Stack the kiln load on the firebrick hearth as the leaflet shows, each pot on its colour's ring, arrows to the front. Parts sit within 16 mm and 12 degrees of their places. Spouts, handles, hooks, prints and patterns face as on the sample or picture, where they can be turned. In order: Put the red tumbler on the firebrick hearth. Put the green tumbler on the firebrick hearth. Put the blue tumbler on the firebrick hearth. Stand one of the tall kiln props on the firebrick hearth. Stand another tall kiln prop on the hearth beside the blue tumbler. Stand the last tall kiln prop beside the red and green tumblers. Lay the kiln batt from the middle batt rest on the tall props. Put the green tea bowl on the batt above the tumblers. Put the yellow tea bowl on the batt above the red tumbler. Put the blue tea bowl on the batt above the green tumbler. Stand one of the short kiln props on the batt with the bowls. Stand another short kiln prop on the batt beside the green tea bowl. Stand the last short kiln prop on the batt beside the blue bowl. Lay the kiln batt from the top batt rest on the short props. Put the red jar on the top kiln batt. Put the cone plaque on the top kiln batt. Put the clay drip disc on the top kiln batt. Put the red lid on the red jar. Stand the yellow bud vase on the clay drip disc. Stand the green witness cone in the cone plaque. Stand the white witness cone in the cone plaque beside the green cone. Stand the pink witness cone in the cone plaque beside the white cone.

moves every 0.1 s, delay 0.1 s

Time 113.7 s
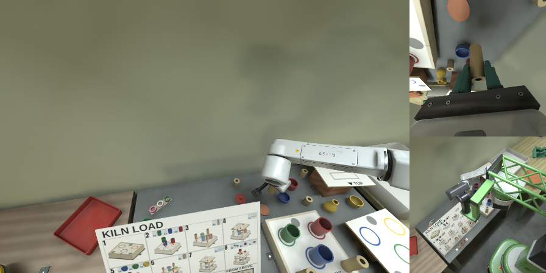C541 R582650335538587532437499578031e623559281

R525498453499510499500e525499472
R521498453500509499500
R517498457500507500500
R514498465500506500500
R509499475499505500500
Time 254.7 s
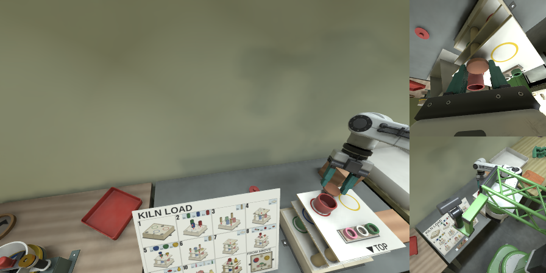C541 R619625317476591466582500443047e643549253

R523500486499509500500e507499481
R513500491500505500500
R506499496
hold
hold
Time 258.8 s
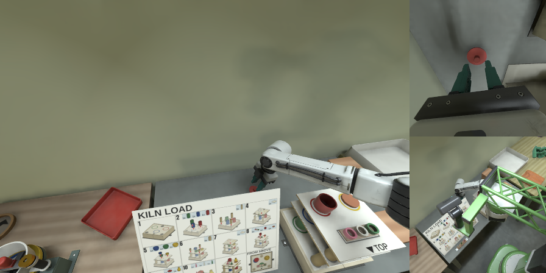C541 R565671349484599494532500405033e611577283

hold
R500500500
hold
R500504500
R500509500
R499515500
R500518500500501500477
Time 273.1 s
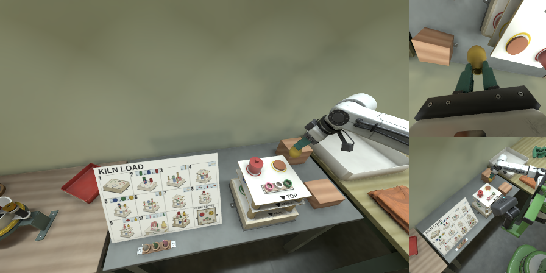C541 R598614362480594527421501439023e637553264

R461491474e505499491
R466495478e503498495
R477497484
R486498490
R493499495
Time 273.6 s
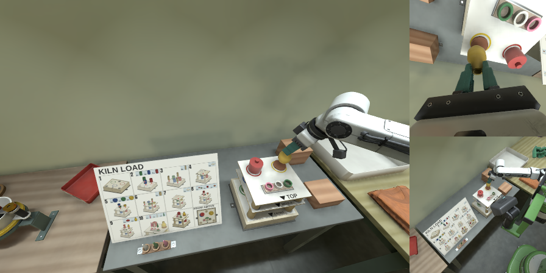C541 R581610351480594527421500438023e639553262

hold
hold
hold
R500503501
R500507501
R500509500
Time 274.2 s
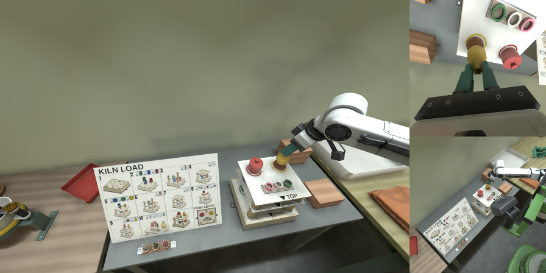C541 R580611350479594527421500438023e639553262

R500509500
R500508500
R500505500500500500516
R500502500
hold
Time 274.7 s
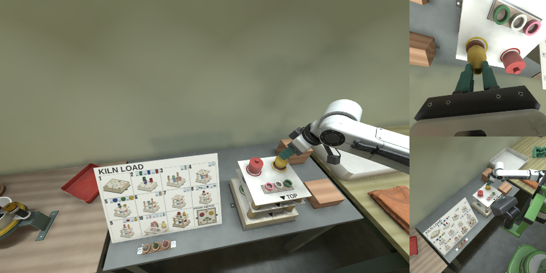C541 R580615350479594527421500438023e638556262

hold
hold
hold
hold
hold
R500492499
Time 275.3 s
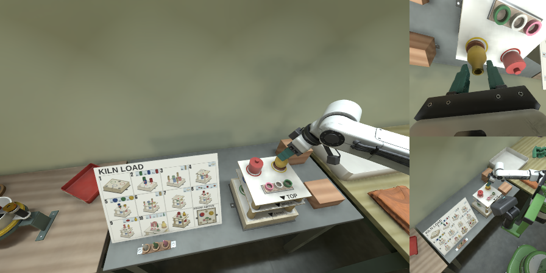C541 R580615350479594527421500438039e638556262

R499483499500500500488
R493477497500499500500
R485477493500496499500e501484505
R471485486499493498500e497485511
R459496480498490497500
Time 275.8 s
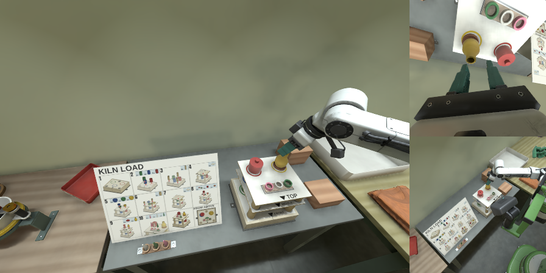C541 R573606347479595525425501434033e638550264

R453504477498488496500
R453506476499488496500
R453507476499488496500e484501523
R452509477498489497500e481500526
R453512478498489497500
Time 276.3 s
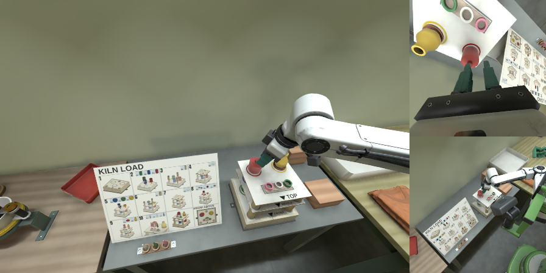C541 R548609334482597518441504419027e630550276

R454515477498489497500
R455518478499489497500
R456520478499489497500
R457521479499489497500e468510525
R457522479498489496500
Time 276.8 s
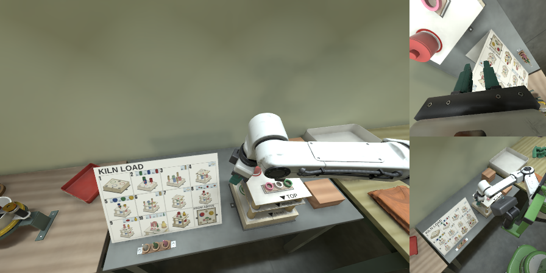C541 R524619322484598512459505409027e615556290

R457522479498489496500
R456522478499489497500
R457522479499490497500
R457522479499490497500e455512517
R457522479499489497500e454510515
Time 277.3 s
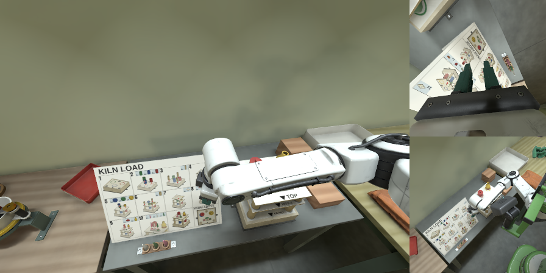C541 R500631311490599507478505403027e592563301

R457522479499489497500e452511512
R458523479498490497500e451512509
R458523479499490497500
R459525480499490497500
R460527481499490497500
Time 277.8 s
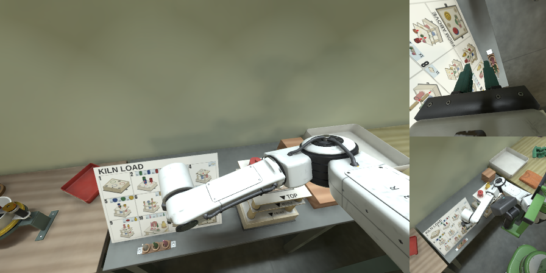C541 R477644300495600503498503400027e565569305

R461529481499490498500
R463529481499490498500e453511492
R468526484499492498500e458509491
R473522487499494498500e465509490
R481515490499495499500e476506492
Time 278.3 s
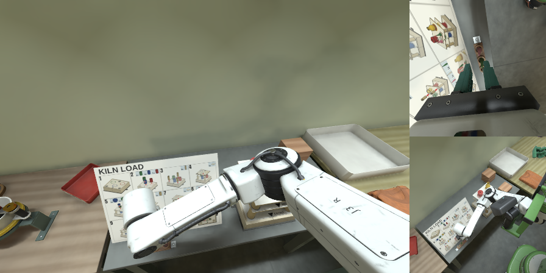C541 R460658291499600500513501401027e545575302

R488508494
R495504498500499500500
hold
hold
hold
hold
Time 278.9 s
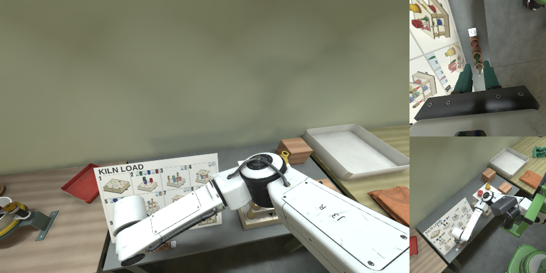C541 R456662289500600500517500401027e537577299

R501505500
R501511500
R500519499
R500524499
R500526500
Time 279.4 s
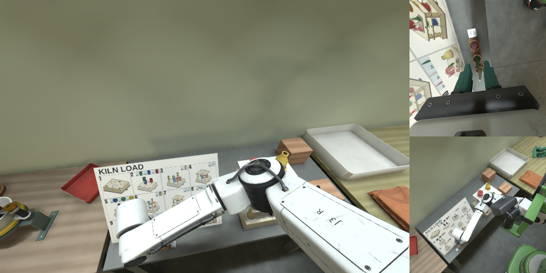C541 R456669289500600499517499401027e536581296

R500523500501500500482
R501517500e496506496
R500511500
hold
hold
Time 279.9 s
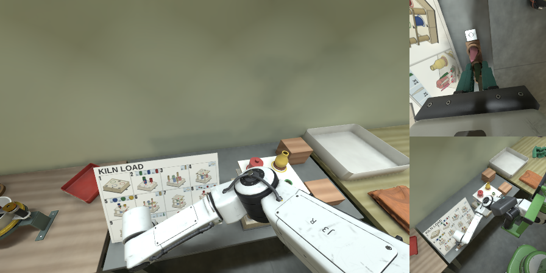C541 R456677289500600500517500401013e534584294

hold
hold
R500500500500500500496
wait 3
R500491500
R501481500
R501469500
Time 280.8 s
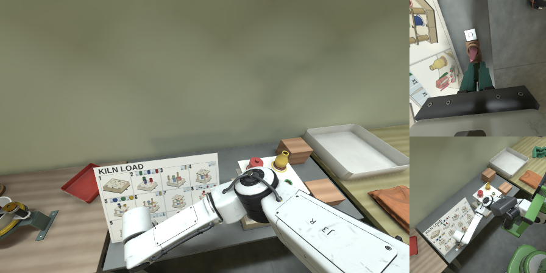C541 R456675289500600500517500401012e535582295

R503462501e509481513
R511464503e515481514
R521472506e523485513
R533477510e535487513
R543478513e545486512
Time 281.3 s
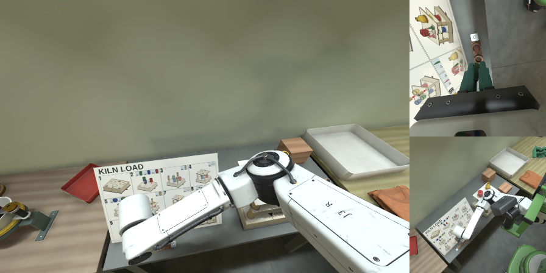C541 R462658291500600501517501401012e547574302

R549479514e550486509
R549479515e551483507
R549479515e550482504
R549479514e550480501
R549479514
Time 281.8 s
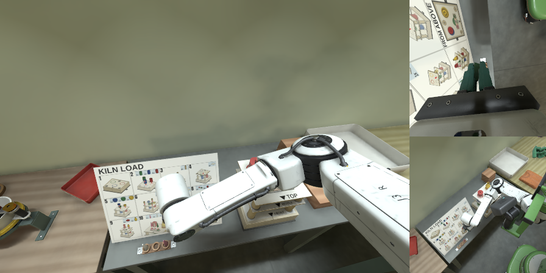C541 R486647298500600501517501401012e569567305

R549479515
R549479515
R549479514e547476488
R549479514e545473486
R549479515e543473483
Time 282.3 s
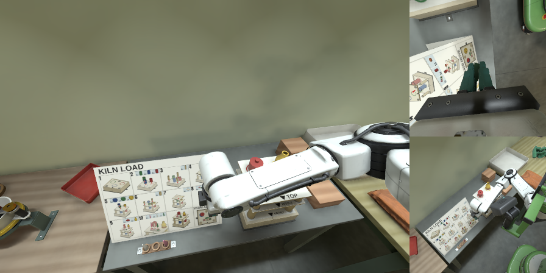C541 R515635307500600500517500401012e600553300

R549479515e541474480
R549479515
R549479514
R549480515
R550484515
